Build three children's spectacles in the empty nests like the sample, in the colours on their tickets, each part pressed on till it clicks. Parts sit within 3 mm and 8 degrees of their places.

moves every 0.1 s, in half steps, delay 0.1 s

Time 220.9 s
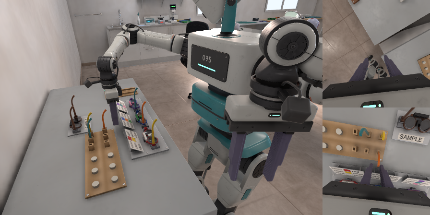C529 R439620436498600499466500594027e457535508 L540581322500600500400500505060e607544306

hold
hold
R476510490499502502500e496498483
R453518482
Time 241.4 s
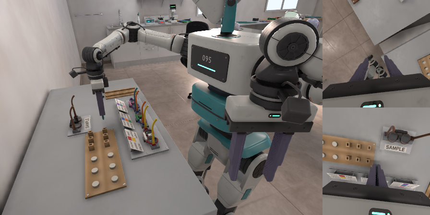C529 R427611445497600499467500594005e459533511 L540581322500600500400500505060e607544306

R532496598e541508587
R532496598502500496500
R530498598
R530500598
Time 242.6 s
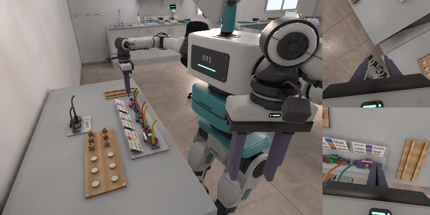C529 R447613507499600500467500594005e499554559 L540581322500600500400500505060e607544306

R508506523
hold
R500500500
hold
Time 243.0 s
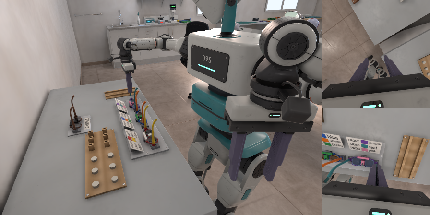C529 R448614511499600501467499594005e504557561 L540581322500600500400500505060e607544306

R500502500
R500508500
R499516502e506510502
R499518502500502500500
R498516499
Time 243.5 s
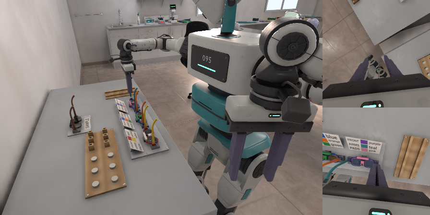C529 R448616511500600501467499594005e504558561 L540581322500600500400500505060e607544306

R500514500
R500510500
hold
R500502500
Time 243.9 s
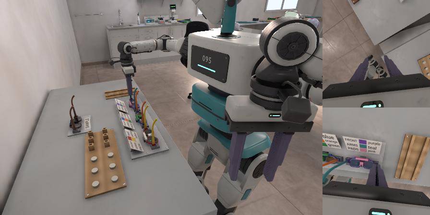C529 R448619511500600501468499595005e504558561 L540581322500600500400500505060e607544306

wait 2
R500506500
R500512500
R500518500
R500524500
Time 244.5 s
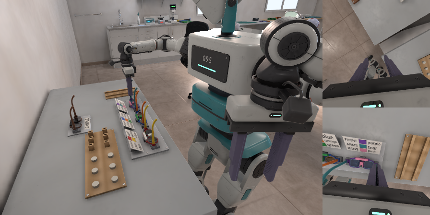C529 R448620511499600501468499595005e504558561 L540581322500600500400500505060e607544306

hold
hold
R500508500
R500496500
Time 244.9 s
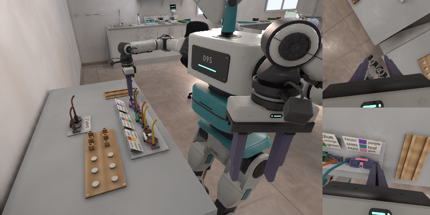C529 R448620511499600501468499595005e504558561 L541581321500600500400500505060e607544306

R498494499
R498494499
hold
hold
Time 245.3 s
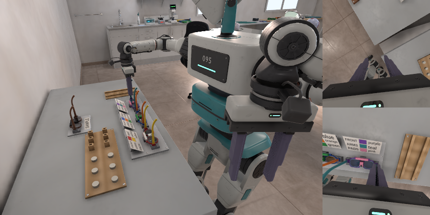C529 R448619511500600501468499595005e504558561 L540581322500600500400500505060e607544306

R500502500
R500506500499500502513
hold
R498502499
hold
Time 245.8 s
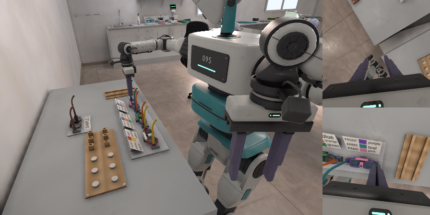C529 R448620511499600500468499595005e505558561 L540581322500600500400500505060e607544306

R500496500
R500476500
R500450500
R502428501
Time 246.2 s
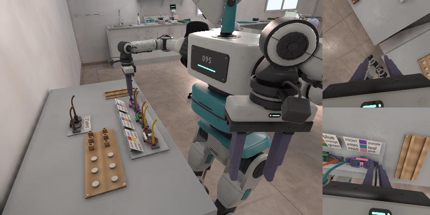C529 R448618511499600500468499595018e504558561 L540581322500600500400500505060e607544306

R501414503
R500408504
R499412506
R501436509
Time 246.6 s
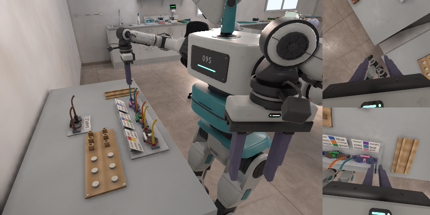C529 R448599512499600500468499595018e502556560 L540581322500600500400500505060e607544306

R501462513
R502474516
R502474516e506484502 Le499500502
R502474516e511472505 Le499500502
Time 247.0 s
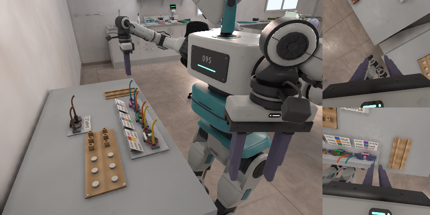C529 R448588515499600500468500595018e500554559 L540581322500600500400500505060e607544306

R502476516501500498532e511472505 Le499500502
R501472518500500500500e513472506 Le499500502
R503470519e515470504 Le499500502
R503470519e516472503
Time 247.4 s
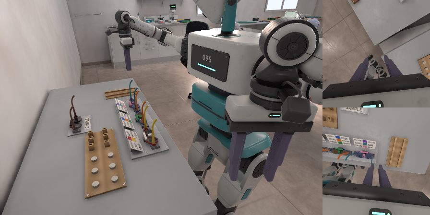C529 R449582519499600500468500595033e503546561 L540581322500600500400500505060e607544306

R503470519e511472500
R502470520e513472501
R502460527e519460502 Le503492503
R505446535e526446500
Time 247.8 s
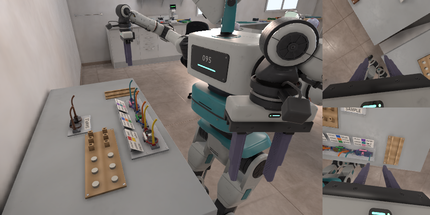C529 R449575523499600500468500595050e506539561 L540581322500600500400500505060e607544306

R503456528e520454498
R502480512
hold
hold
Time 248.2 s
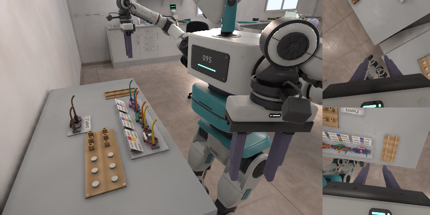C529 R450567528499600500468500595050e509533561 L540581322500600500400500505060e607544306

hold
hold
hold
hold
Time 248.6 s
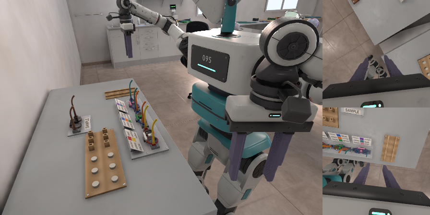C529 R450567528499600500468500595050e509533561 L540581322500600500400500505060e607544306

hold
hold
hold
hold
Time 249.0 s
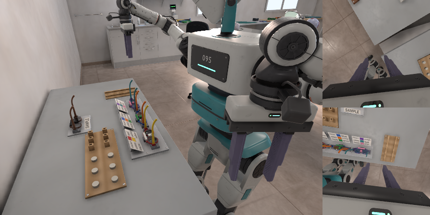C529 R450567528499600500468500595050e509533561 L540581322500600500400500505060e607544306

done
